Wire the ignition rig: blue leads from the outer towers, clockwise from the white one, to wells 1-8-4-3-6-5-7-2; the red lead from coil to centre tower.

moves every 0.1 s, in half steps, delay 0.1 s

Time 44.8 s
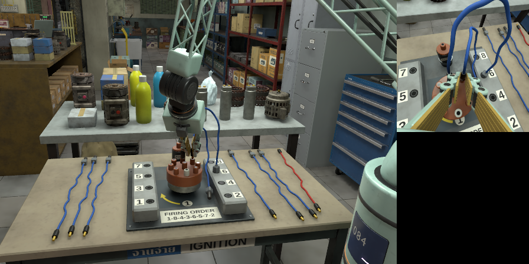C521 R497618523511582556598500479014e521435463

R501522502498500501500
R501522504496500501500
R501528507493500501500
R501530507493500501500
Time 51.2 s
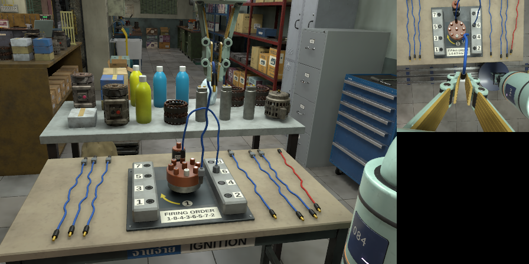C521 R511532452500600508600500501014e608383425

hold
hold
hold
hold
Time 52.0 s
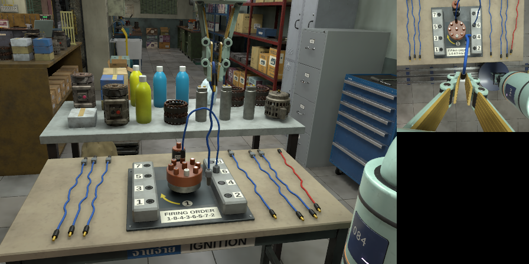C521 R511532452500600508600500501014e608383425

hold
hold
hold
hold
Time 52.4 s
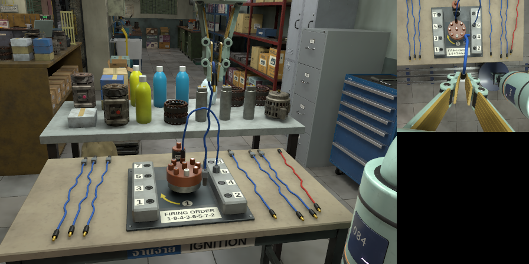C521 R511532452500600508600500501014e608383425

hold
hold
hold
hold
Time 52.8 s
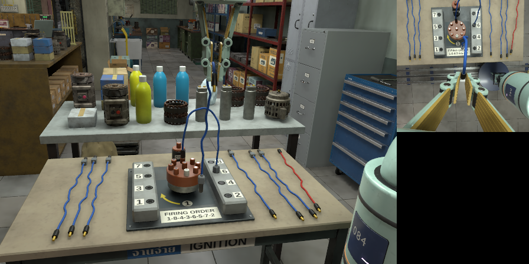C521 R511532452500600508600500501014e608383425

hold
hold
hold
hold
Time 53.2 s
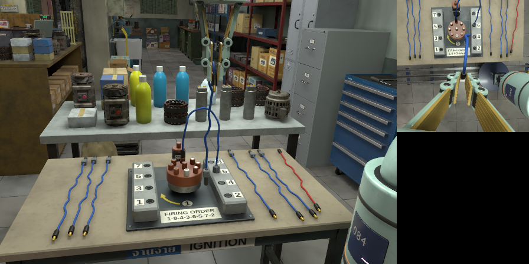C521 R511532452500600508600500501014e608383425

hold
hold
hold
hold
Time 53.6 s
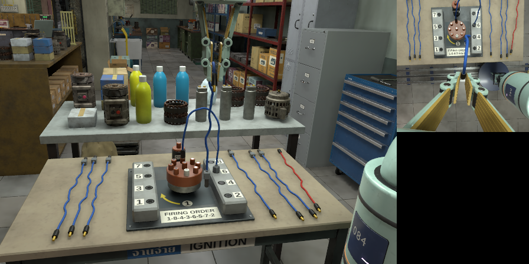C521 R511532452500600508600500501014e608383425

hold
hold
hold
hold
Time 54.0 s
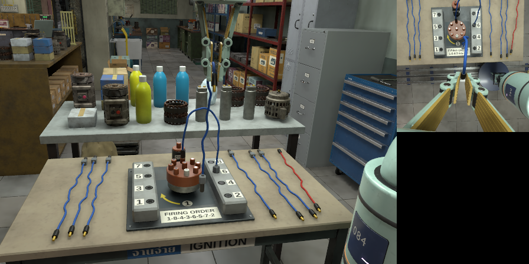C521 R511532452500600508600500501014e608383425

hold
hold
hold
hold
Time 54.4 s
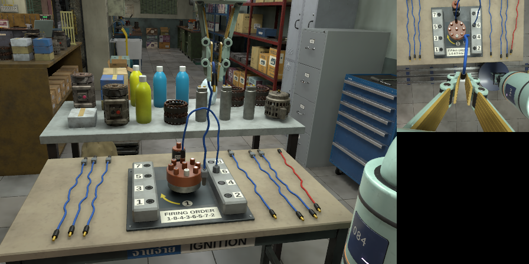C521 R511532452500600508600500501014e608383425

R476496501
R447492504
R415490505502496499500
R398490509502494499500
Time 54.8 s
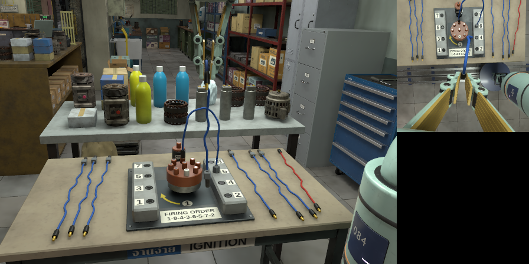C521 R504531452500600508600500501014e604384426

R392490511501492502500
R389490514500492503500
R392490518501492504500
R393494525501492504500
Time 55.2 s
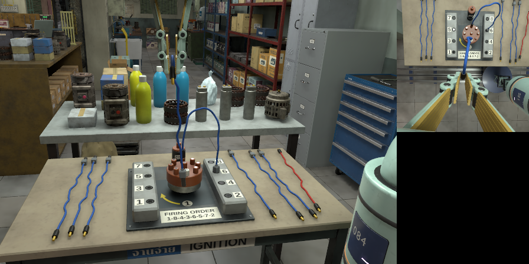C521 R481528455502600508600498506014e585389428

R396496536501492504500
R399500543502492506500
R402502554502490506500
R408506562502490506500
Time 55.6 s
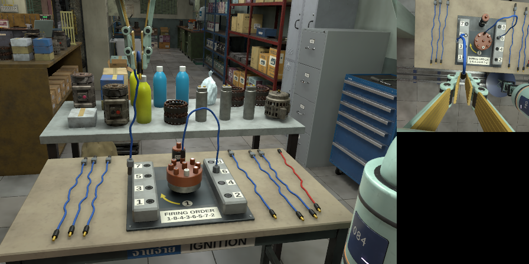C521 R460527462501600508599498512014e568396433

R417510573501492504500
R426512581502492503500
R435512589504492505500
R444514594504492505500
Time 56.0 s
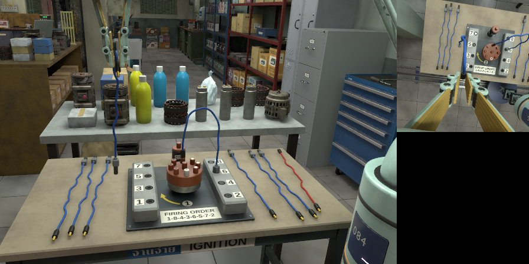C521 R443529477501600507598498519014e552405441

R457516600504492505500
R463520605504492505500
R471524606504492505500
R476530605504492505500
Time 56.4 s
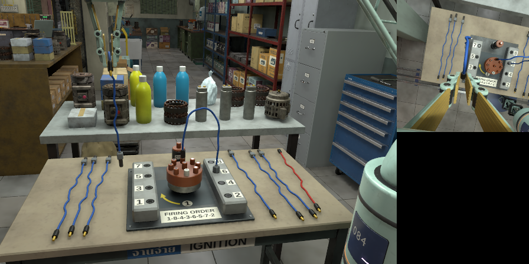C521 R434533498499600507597499524014e542414452

R480546597502492503500
R484564584504492502500
R490578559504492502500
R497580532
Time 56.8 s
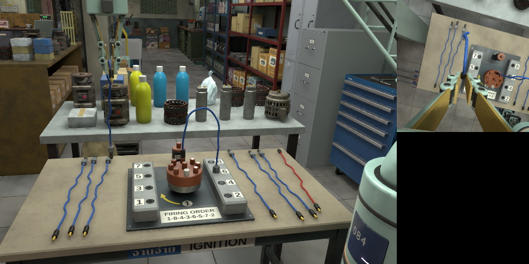C521 R429544516499600507595499530014e534423464

R504572515
R507558502
R521546488504500502500
R536544477505502503500
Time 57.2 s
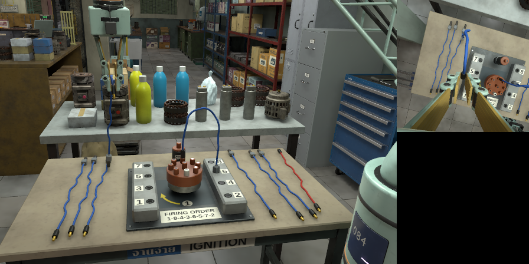C521 R430558519498600508595500531014e531427467

R554550465511510504500
R566558458515516503500
R571566454518518504500
R570568453520520502500
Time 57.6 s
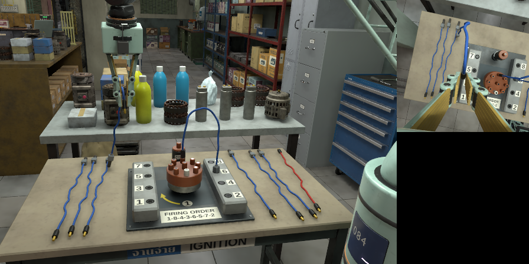C521 R442570512495598517597501524014e536421462

R571568454518520501500
R574566458519520498500
R581562470519522498500
R586558483519522498500
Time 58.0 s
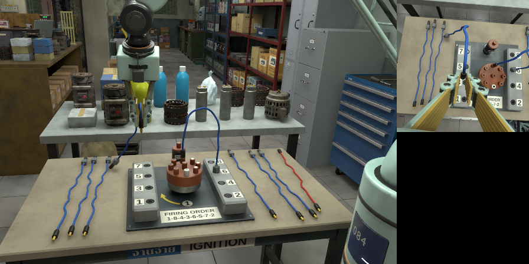C521 R457584503496595531599501510014e537417453

R591548502519522498500
R596538519519522498500
R598530538520524497500
R596524552522524496500
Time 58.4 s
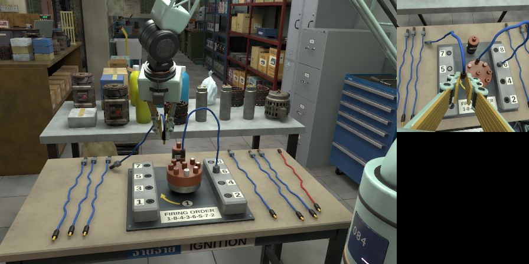C521 R476594504500590544600502495014e536417449

R587534559522522493500
R577544559521520494500
R554560556515514496500
R535566548509508495500
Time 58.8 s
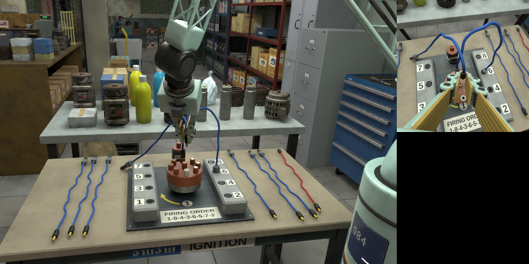C521 R493602515509584554598502482014e532421454

R518560536
R508548527
R504526515
R501512507
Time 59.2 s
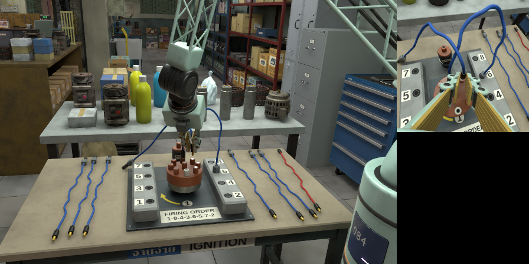C521 R497613522512582556598500480014e524432461

hold
hold
hold
hold
